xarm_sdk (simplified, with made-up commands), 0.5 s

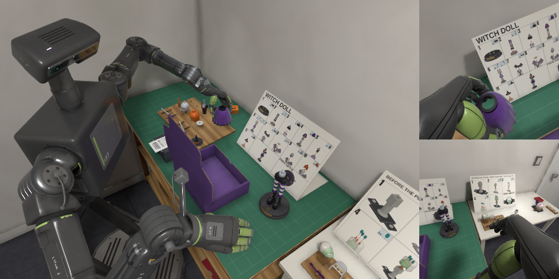R 473 -234 348, 1 50 -86, 100 0 1, 96, tips 15 -12 123, 21 106 124, 4 106 125, -13 107 122, -28 104 102. L 422 411 206, 20 -28 -94, -81 -59 1, 68, tips 15 -7 124, 21 -89 126, 4 -91 125, -12 -84 122, -28 -86 109. Base. Camera 485 -584 954, -9 73 -68, 99 11 -1
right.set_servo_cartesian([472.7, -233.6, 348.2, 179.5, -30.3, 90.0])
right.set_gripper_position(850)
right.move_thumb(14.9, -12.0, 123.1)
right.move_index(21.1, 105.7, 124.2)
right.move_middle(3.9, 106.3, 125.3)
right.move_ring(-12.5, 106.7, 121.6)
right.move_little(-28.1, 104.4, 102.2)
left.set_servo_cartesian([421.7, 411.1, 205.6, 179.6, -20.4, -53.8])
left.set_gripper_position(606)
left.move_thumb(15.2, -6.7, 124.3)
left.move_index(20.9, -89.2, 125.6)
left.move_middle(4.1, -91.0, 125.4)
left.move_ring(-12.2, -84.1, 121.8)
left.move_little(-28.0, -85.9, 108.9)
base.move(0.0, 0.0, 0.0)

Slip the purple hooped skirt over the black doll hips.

right.set_servo_cartesian([472.6, -233.7, 348.2, 179.5, -30.4, 90.0])
left.set_servo_cartesian([482.3, 329.4, 273.2, 179.8, -20.7, -60.1])
left.set_gripper_position(475)
left.move_thumb(15.0, -17.0, 124.0)
left.move_index(20.8, -82.6, 126.0)
left.move_middle(4.1, -86.6, 125.3)
left.move_ring(-12.2, -83.9, 121.8)
